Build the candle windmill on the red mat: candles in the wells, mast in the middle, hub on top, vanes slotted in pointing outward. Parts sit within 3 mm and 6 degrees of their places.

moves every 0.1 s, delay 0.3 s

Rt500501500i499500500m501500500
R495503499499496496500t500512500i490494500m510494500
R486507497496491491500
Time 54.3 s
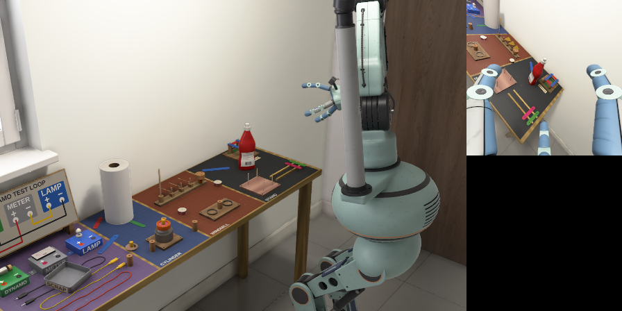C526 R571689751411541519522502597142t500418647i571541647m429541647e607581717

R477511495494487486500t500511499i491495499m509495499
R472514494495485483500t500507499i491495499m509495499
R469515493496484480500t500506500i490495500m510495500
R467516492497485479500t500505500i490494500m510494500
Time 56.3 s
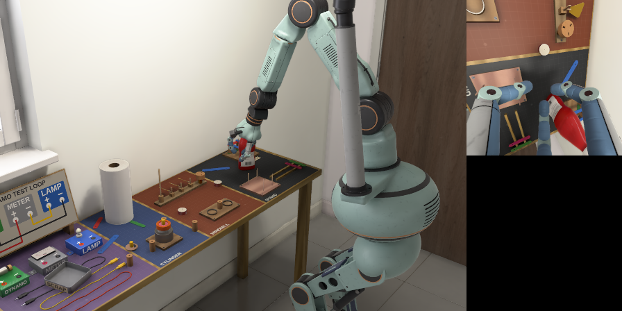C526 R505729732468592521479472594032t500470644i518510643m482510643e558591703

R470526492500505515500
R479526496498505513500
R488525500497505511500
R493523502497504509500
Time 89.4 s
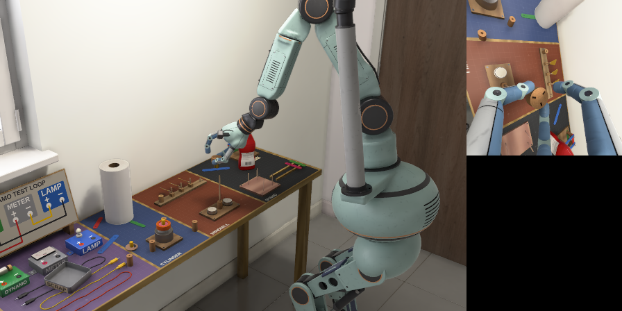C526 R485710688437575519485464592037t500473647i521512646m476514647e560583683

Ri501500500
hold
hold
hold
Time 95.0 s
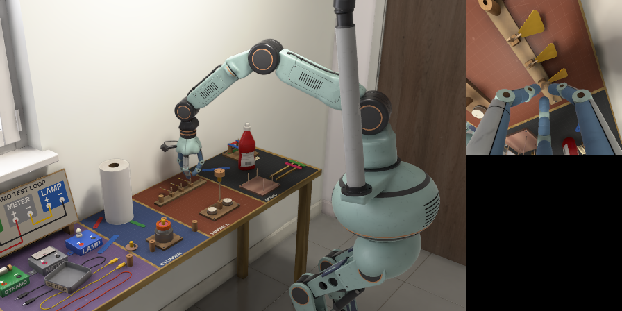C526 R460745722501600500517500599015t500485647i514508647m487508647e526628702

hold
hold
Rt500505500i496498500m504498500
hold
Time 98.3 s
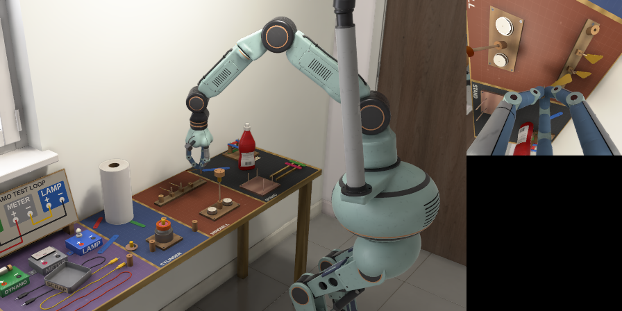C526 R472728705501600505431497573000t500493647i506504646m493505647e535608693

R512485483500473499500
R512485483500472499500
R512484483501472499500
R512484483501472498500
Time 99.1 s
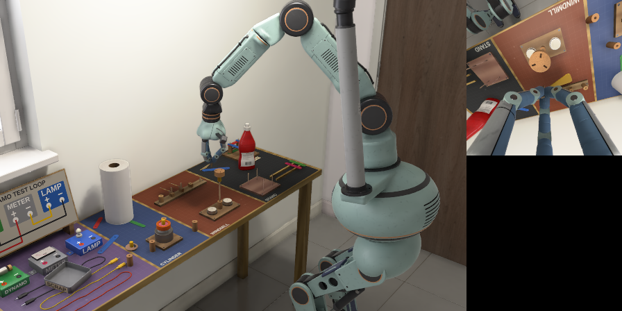C526 R482714690499600508400499496000t500493647i506504646m493505647e547593685

R512487483501473498500
R511496485501474499500
R509506487501476499500
R505512492500478499500
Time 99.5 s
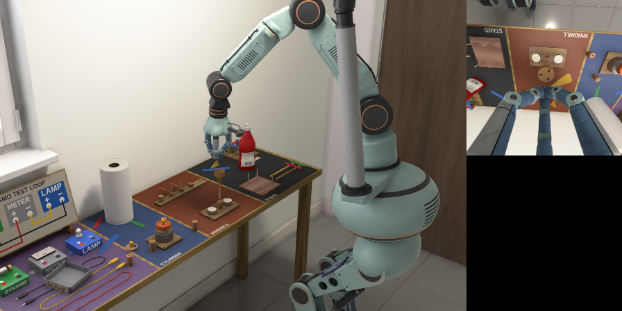C526 R487707683497600509410501456000t500493647i506504646m493505647e554587682

R502514497500482499500
R500510500500490499500
R500504500500497500500
hold
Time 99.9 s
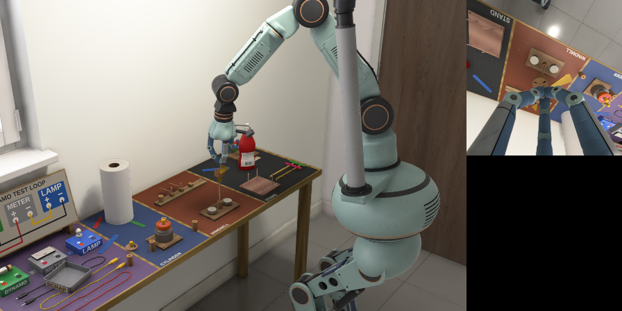C526 R491710678495600508431503427000t500493647i506504646m493505647e556586680

hold
hold
hold
hold
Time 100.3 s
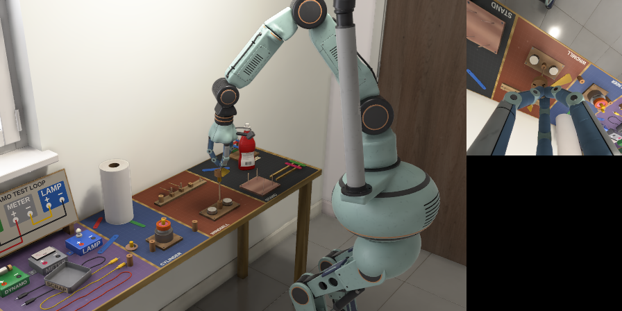C526 R491712678495600508436503424000t500493647i506504646m493505647e555587680

R499502500500500499500
R499504500499499498500
R499505500
R500504500t500507496i497498498m507492495
R501504500501500500500
R501504499
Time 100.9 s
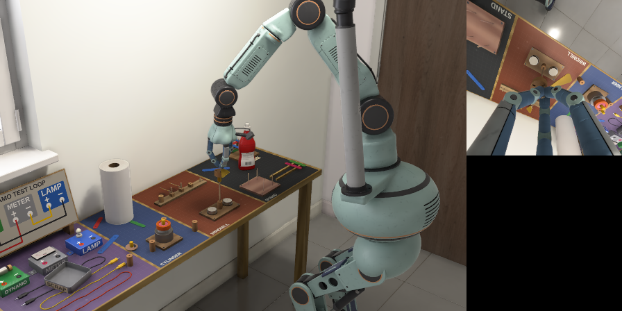C526 R490713678497600507436504423000t500493647i506504646m493505647e554587680

R500504499501500501500
R500503500
R500502500
hold
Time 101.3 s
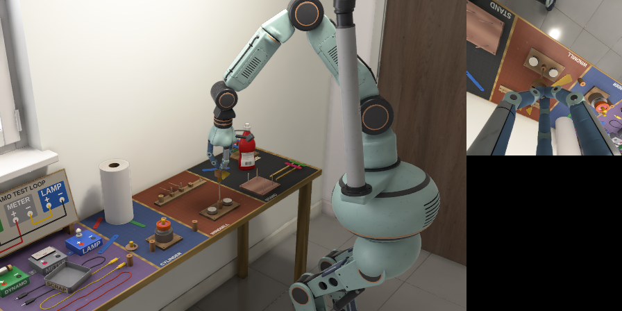C526 R491714678497600508436504423000t500493646i506503646m493505647e552588680

hold
hold
hold
R500502501498499501500
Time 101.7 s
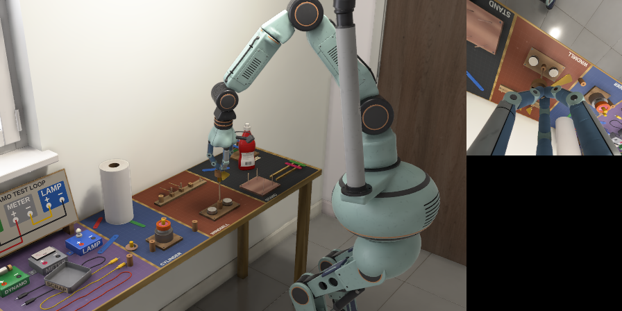C526 R491715678496600509436504423000t500493646i506503646m493505647e552588680

R500504502497498502500
R500506502
R501507500
R500505500
hold
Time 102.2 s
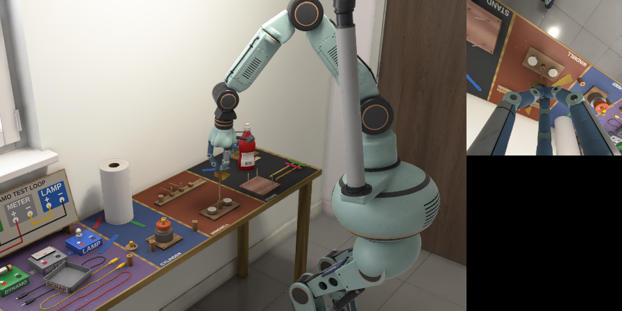C526 R490716678494600506437501422000t500493646i506503646m493505646e552588681

hold
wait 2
R500501500
R500500500
R500499500498501499500
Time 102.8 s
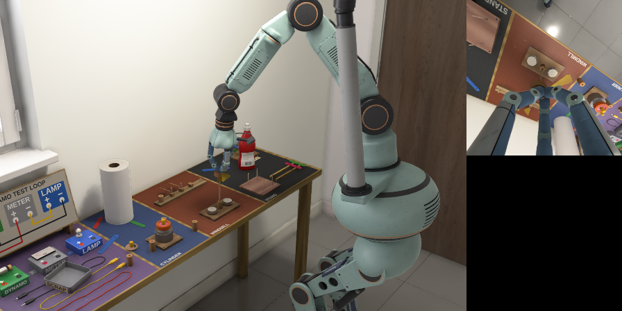C526 R491717678494600506438501422000t500493646i505503645m493505646e552589681

R500498500496502498500t500505497i498499499m505494496
R499499501497502499500t500502499i499500500m502498499
Rt500499500i501500500m499501500
Rt500497500i503502500m497502500
Rt500495500i505503500m496502500
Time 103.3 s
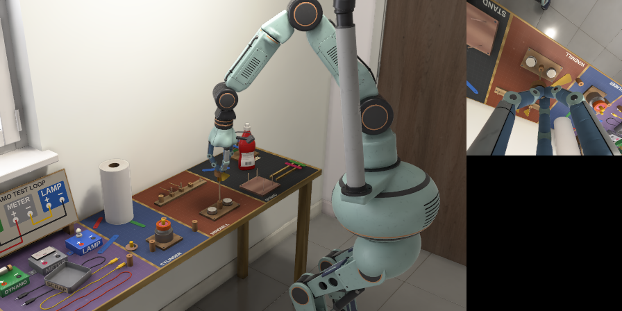C526 R491716678496600503436499423000t500493646i506503646m493505647e552589681

Rt500492499i506504500m493503499
Rt500494500m495502500
Rt500497500i504502501m497501500
R500498499
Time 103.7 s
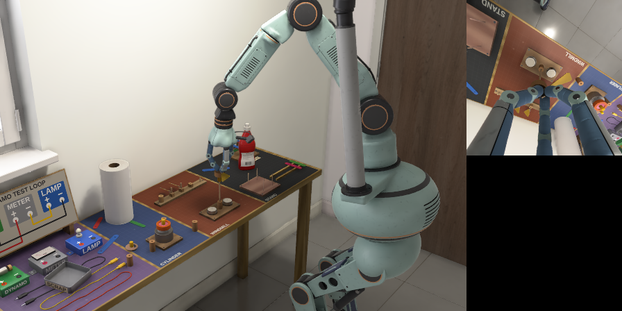C526 R490716678495600502436499423007t500489647i509505646m490507647e552589682

R500490500500502500500
R498481501500504500500
R489481506500506499500
R478487512499507499500
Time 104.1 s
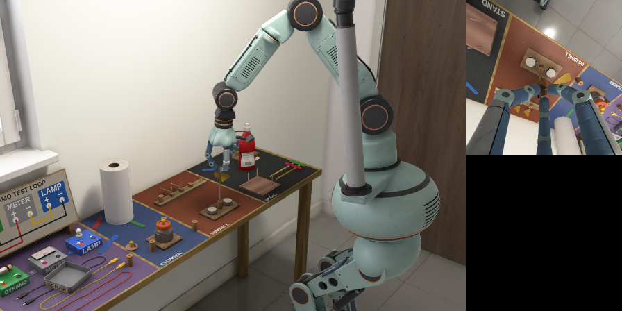C526 R490715678495600502436499424016t500484646i513508647m486508646e552589682

R466502518499509499500
R458514523499510499500
R456524524500511499500
R457528524500511500500
